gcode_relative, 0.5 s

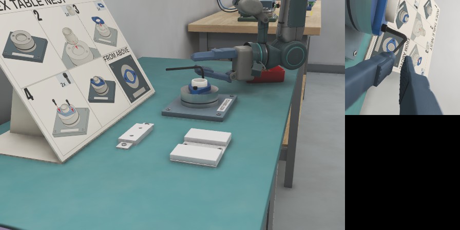R 616 124 96, 53 85 0, -1 0 100, 14. Camera 19 829 297, 65 -67 -35, -72 -69 -2

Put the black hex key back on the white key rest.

G91 G1 X0.7 Y1.6 Z-1.3
